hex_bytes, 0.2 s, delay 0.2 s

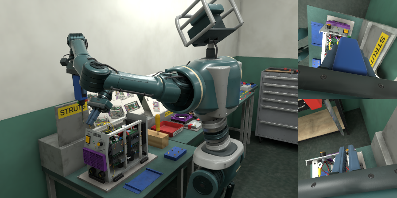R -277 402 1099, -42 69 -58, -80 2 60, 8. L -298 244 1070, 0 100 0, -81 0 59, 42. Base. Camera 1480, 0 26 97, 100 2 0

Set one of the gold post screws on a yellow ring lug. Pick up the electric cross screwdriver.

80B7907C284584D7A3FFF800800800800800800B5E800800800
